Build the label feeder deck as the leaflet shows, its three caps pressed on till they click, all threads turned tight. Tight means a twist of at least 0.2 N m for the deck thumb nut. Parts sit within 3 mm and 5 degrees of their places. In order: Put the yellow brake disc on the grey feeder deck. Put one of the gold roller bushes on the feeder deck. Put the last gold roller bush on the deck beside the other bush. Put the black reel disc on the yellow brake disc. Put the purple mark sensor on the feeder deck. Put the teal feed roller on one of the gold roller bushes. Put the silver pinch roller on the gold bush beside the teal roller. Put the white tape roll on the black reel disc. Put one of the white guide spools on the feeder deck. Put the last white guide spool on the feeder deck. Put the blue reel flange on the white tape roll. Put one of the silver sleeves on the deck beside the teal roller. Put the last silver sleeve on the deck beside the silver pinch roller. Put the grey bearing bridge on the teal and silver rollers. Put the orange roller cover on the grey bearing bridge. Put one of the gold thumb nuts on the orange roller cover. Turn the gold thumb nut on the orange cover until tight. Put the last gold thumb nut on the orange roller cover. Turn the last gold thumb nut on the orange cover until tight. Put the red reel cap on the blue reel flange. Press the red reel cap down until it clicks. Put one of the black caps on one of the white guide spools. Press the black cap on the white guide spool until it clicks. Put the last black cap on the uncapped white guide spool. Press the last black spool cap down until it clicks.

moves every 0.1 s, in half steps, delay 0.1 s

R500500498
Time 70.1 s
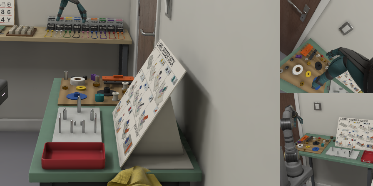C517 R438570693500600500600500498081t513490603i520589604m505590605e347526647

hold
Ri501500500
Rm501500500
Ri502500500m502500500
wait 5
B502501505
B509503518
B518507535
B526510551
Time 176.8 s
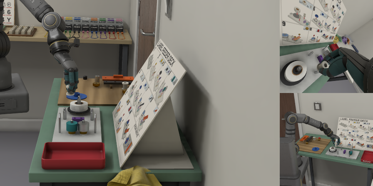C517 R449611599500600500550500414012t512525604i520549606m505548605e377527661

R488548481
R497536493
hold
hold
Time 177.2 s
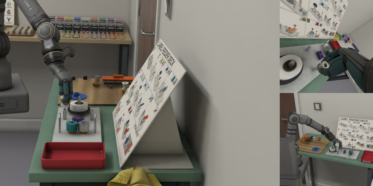C517 R447618595500600500550500414012t512525604i520549606m505548605e381527658

hold
Ri498492497
hold
R502500500
R503504497
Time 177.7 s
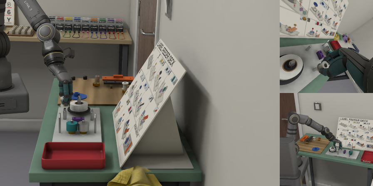C517 R447618595500600500550500414011t512525604i520549606m505548605e381528658

R503508495
R501510494
R500514498
R500518500
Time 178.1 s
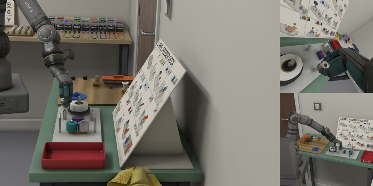C517 R447620594500600500550500414011t512525604i520549606m505548605e382528657

R501526502
R501534502
R501540502
R502540500
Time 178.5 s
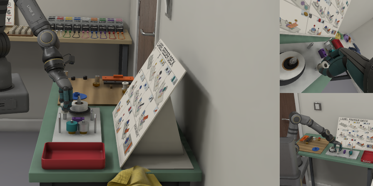C517 R447624594500600500550500414011t512525604i520549606m505548605e384528656

R502534500
hold
hold
hold
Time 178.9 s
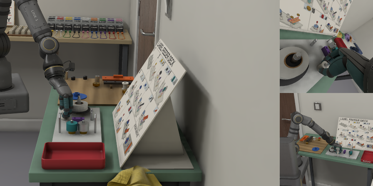C517 R447629594500600500550500414011t512525604i520549606m505548605e389530655

hold
Rt501505499i500496499m500499500
R500500500t500499500i500499500m500499500
Ri500501500m500501500
Rt500499500i499502500m500502500
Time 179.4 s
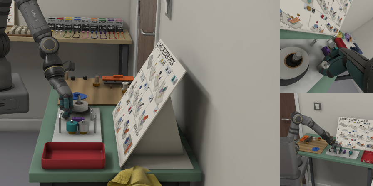C517 R447629594500600500550500414013t512523604i520549606m505548605e389530655

Rt500499500i499503500m500503500
Rt500498500i500503500m500503500
Rt500492500i500511500m500511500
Rt500488500i500514499m500515500
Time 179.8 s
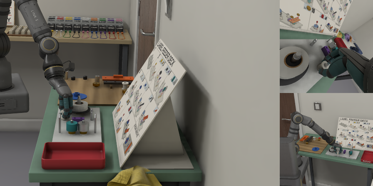C517 R447629594500600500550500414017t512522604i519552606m505550605e389530655

Rt500491500
Rt500496500
hold
hold
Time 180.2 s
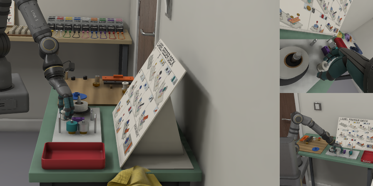C517 R447629594500600500550500414041t512512604i519565605m505565605e389530655

R502488500i501500500
R502466500
R503440503
R505420512
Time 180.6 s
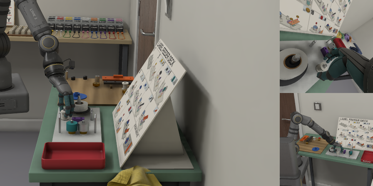C517 R447626594500600500550500414041t512512604i520566605m505566605e387529655

R517422533
R532440563
R546464593
R556484612
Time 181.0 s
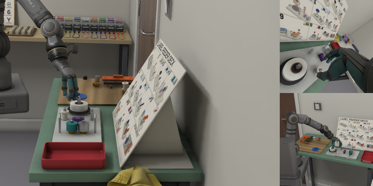C517 R450615601500600500550500414041t512512604i520566605m505566605e380527659

R560496621
R563504624
R565506626
R564506628
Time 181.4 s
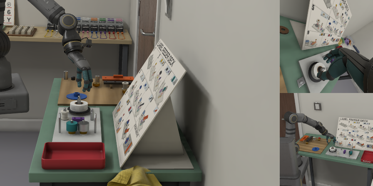C517 R460614621500600500550500414041t512512604i520566605m505566605e379527662

R562506628
R563506626
R563506626
R565506626e562518506
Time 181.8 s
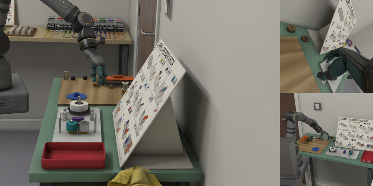C517 R469615640500600499550500414041t512512604i520566605m505566605e386528664

R563506626
R563506626
R563508624
R561508623
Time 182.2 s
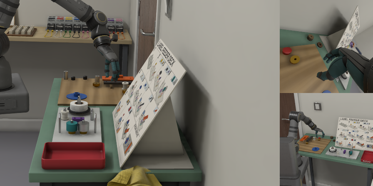C517 R481616664500600500550500413041t512512604i520566605m505566605e397532665

R557514614
R551522605
R540532581
R526542554
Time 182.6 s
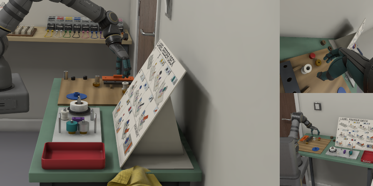C517 R489618681500600500550500413041t512512604i520566605m505566605e409539671

R514538526
R506524510
hold
R500502500
